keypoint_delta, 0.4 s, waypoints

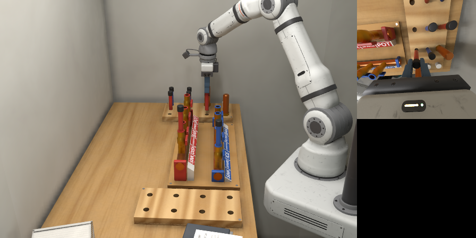R 105 605 1540, 0 100 0, 8 0 100, 19. Base. Camera 749, -1 43 90, 100 2 0

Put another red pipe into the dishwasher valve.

R485425449501500519498500481 B500500500
